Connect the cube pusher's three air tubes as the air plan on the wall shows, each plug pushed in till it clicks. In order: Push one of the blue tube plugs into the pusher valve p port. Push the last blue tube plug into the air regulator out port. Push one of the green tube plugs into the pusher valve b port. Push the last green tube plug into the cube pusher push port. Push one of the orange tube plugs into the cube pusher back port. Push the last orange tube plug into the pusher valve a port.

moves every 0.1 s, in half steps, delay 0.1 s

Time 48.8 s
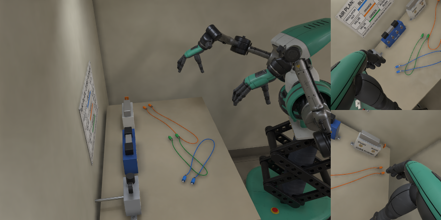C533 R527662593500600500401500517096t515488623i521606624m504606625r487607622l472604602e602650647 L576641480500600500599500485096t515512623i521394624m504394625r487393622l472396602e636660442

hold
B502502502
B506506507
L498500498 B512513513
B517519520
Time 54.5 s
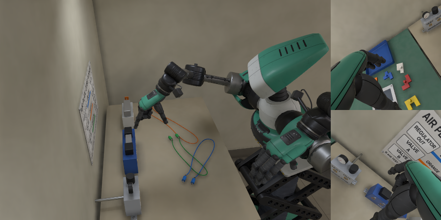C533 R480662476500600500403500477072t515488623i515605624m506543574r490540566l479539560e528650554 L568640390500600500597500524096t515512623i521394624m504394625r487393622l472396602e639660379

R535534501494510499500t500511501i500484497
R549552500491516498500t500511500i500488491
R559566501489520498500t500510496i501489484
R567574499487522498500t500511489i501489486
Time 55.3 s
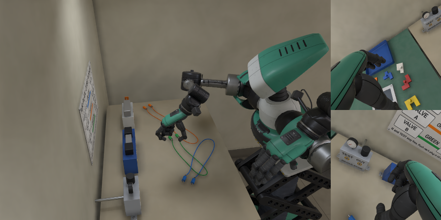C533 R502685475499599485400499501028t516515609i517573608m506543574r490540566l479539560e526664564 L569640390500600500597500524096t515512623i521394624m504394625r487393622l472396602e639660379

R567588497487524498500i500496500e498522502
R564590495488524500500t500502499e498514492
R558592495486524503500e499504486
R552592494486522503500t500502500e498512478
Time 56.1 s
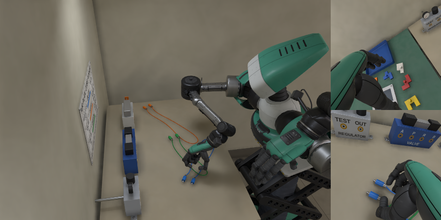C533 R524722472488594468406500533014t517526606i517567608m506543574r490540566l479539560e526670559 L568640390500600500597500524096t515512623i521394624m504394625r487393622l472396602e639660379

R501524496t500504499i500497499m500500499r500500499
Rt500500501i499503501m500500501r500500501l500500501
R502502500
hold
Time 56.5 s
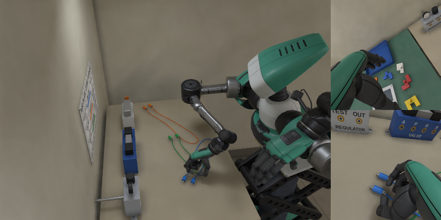C533 R525729472487593466407500536010t517528606i518564607m506543573r490540565l479539559e526673557 L568640390500600500597500524096t515512623i521394624m504394625r487393622l472396602e639660379

Ri500501500
R498502500
R497508496502502500500
R495514493502504500500
R494518491
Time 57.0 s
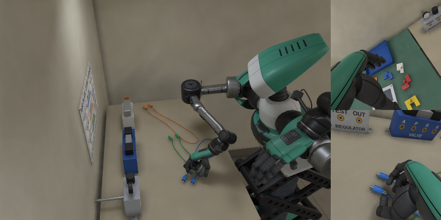C533 R525729471487593467407500536013t517527607i517567608m506543574r490540566l478539560e526673556 L569640390500600500597500524096t515512623i521394624m504394625r487393622l472396602e639660379

R495518493500502500500
R497514495
R501510496
R507510495
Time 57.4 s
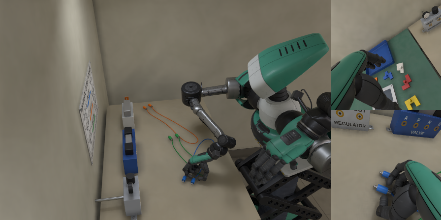C533 R524733470487594467407500538013t517527607i517567608m506543574r490540566l478539560e526675554 L568640390500600500597500524096t515512623i521394624m504394625r487393622l472396602e639660379

R511510494
R509510496e500496490
R506510499e498488492
R502508500e499484494
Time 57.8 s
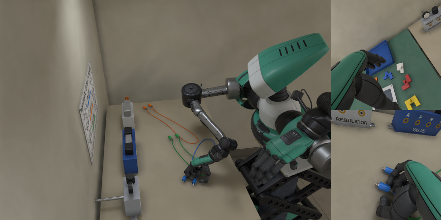C533 R526735469486594467407500538013t517527607i517567608m506543574r490540566l478539560e526676552 L569641390500600500597500524096t515512623i521394624m504394625r487393622l472396602e639660379

R500508500e499488496
R500504500
hold
hold
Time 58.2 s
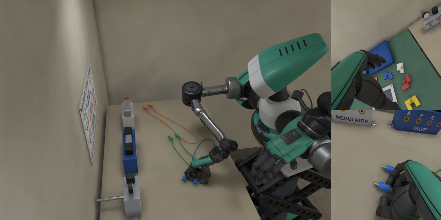C533 R526736468486593467407500538012t517528606i517567608m506543574r490540566l478539560e526673551 L569640390500600500597500524096t515512623i521394624m504394625r487393622l472396602e639660379

hold
Rt500502500i500498500
Rt500505500i500495500
hold
Ri501495500
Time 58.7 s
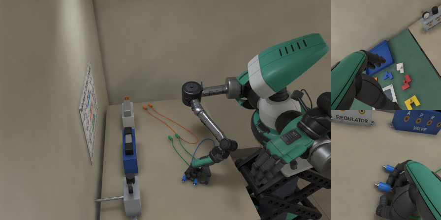C533 R526736468487593467407500538010t518529606i517565608m506543574r490540566l478539560e526673551 L569640390500600500597500524096t515512623i521394624m504394625r487393622l472396602e639660379

Ri501495500
hold
Rt500502500i499500500
Rt500500499i500498499m500500499r500500499l500500499
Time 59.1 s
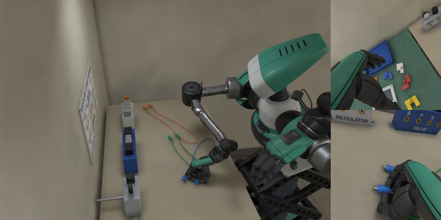C533 R526737468486593467407500538004t518532606i518560608m506543574r490540566l478539560e526673551 L569640390500600500597500524096t515512623i521394624m504394625r487393622l472396602e639660379

R500498502t500504498i501495497m500500497r500500497l501500497
R498490502t501507497i502491496
R496472503500506498500t500505497i501494497m500500497r500500497
R495454503500512498500t500504499i500496499m500500497r500500497l501500497
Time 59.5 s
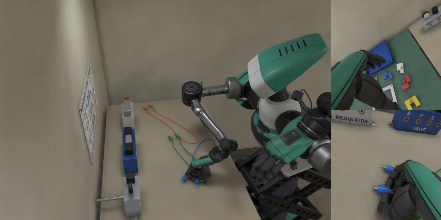C533 R526736469487594467407500538003t518533605i519559607m506543572r490540564l479539558e526673551 L568641390500600500597500524096t515512623i521394624m504394625r487393622l472396602e639660379

R489436508497520496500t500503499m500500497r500500497e500458500
R481426516497528495500i500497499m500500497r500500497e502430502
R465430529496534493500i501496498m500500497r500500497l500500498e505426515
R453442542496536493500t500504498i501495498m500500497l500500498e508432529
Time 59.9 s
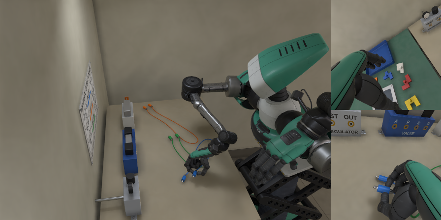C533 R523724471485593468414503551002t518533606i518559608m506543568r490540561l479539555e526664551 L569640390500600500597500524096t515512623i521394624m504394625r487393622l472396602e639660379

R446458556495536493500t500505497i501494497m500500497r500501497l500501498e507456544
R441474563495536493500t500503498i500496498m500500497l500501498e504482550
R439488565495536495500m500501498
R438494565495536495500t500502499r499501499l500501499
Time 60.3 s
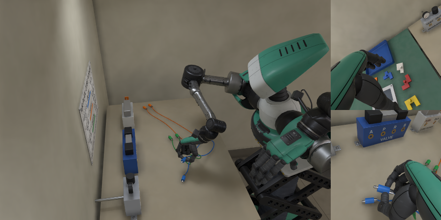C533 R512714481481593469430510571002t518534606i518559607m506543565r491540558l479540552e527655560 L569641390500600500597500524096t515512623i521394624m504394625r487393622l472396602e639660379

R437500563493536495500r499502499
R436506560493534495500
R434516556493534497500
R430522550493536497500
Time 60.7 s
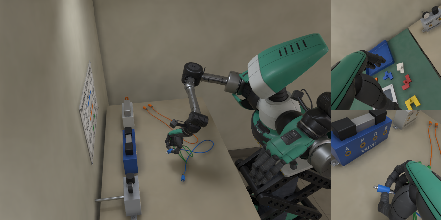C533 R498714494477592470452516586003t518534606i518559608m506544564r490542556l479541551e528657570 L569640390500600500597500524096t515512623i521394624m504394625r487393622l472396602e639660379

R431528540491536498500
R433532532492534500500t500503498i501496498l500501500
R442532524494528501500t500504498i501495498m500501500
R454530515496522501500t500505497i501494497m500501499
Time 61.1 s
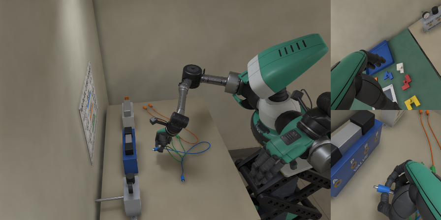C533 R481721504470591471478523595003t518534606i518559608m506544564r490542556l478541551e527662571 L568640390500600500597500524096t515512623i521394624m504394625r487393622l472396602e639660379

R467524509496514501500t500506497i501493497
R476518505498508500500t500505497i501494497r500501499
R488508502t500502499i501496499l500500499
R496502501
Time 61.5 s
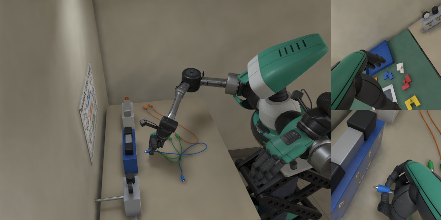C533 R474726506468591473487525596003t518534606i518559607m506545563r490543556l478542551e526664570 L568640390500600500597500524096t515512623i521394624m504394625r487393622l472396602e639660379

Rm500500501
Rr500500501l501500501
hold
hold
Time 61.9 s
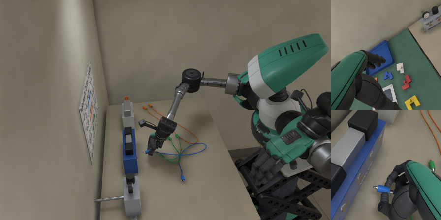C533 R474726506468591473487524596003t518534606i519559608m506545563r490543556l478542551e526665569 L569640390500600500597500524096t515512623i521394624m504394625r487393622l472396602e639660379

R496500501500502498500
R490500500501506496500
R484500499501508494500
R480498500501508494500
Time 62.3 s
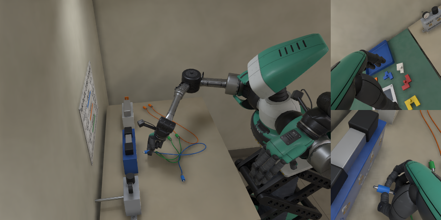C533 R473726506468591474490524596003t518534606i519559608m506545564r490543557l478542552e526665568 L569640390500600500597500524096t515512623i521394624m504394625r487393622l472396602e639660379

R480498500501506494500
R482500500
R485500499
R487498498
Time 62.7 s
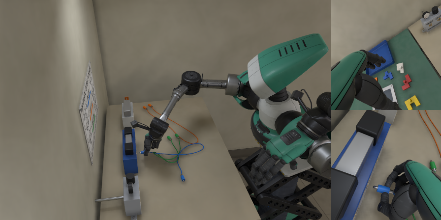C533 R469726506471593476495524597003t518534606i519559608m506545564r490543557l478542552e526665564 L568640390500600500597500524096t515512623i521394624m504394625r487393622l472396602e639660379

R489498498
R491498498
R494500499
R494500499
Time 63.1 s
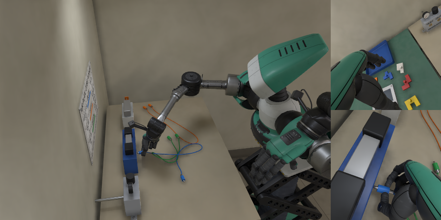C533 R466726505471593476495524597003t518534606i519559608m506545564r490543557l478542552e526666562 L568640390500600500597500524096t515512623i521394624m504394625r487393622l472396602e639660379

hold
Rt501504498i501494497
Rt501505498
Rt501506498i501492496m500500499r500500499
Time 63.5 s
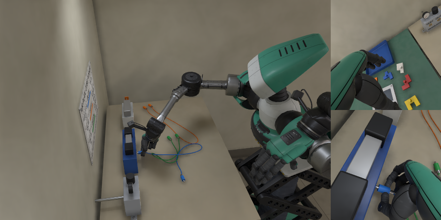C533 R466726505471593476494524597003t517534606i519559608m506545564r490543557l478542552e526666562 L569640390500600500597500524096t515512623i521394624m504394625r487393622l472396602e639660379

Rt501508497i501491495
Rt502514493i503486491m500499500r500499500
Rt503520489i504482488m500500501
R496498501i504482488
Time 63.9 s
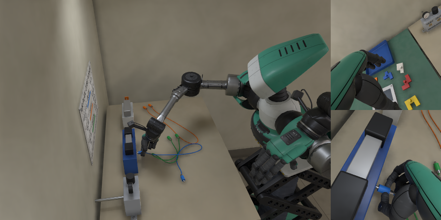C533 R466726505471593475494524597002t517534606i518558608m506545563r490543556l478542552e526666562 L569640390500600500597500524096t515512623i521394624m504394625r487393622l472396602e639660379

R492496502m500501500r500501499l500500499
R490496500m500500499
R488496500
R485498499
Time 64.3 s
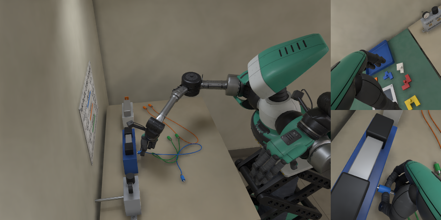C533 R465726505471593476495524597002t516535606i518558607m506545563r490543556l478542551e526666561 L569640390500600500597500524096t515512623i521394624m504394625r487393622l472396602e639660379

R483498497
hold
R490500500
hold
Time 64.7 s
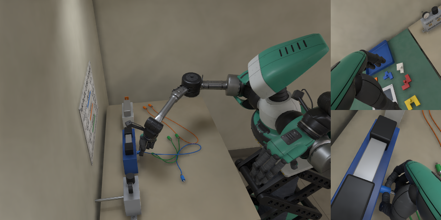C533 R463726505471593476495524597001t516535606i518558607m506545563r490543556l478542551e526666560 L569640390500600500597500524096t515512623i521394624m504394625r487393622l472396602e639660379

hold
R496500501
R500500500
R502500502
R504498501
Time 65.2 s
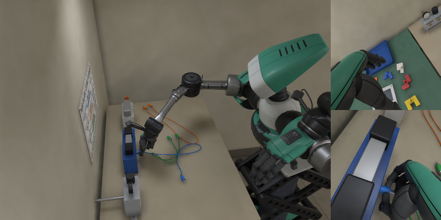C533 R464726505471592476495524597001t517535606i518558607m506545563r490543556l478542551e526666561 L569640390500600500597500524096t515512623i521394624m504394625r487393622l472396602e639660379

R504498501
Rt504515491i503485491
Rt503513493i502487493m500500499
Rt503514493
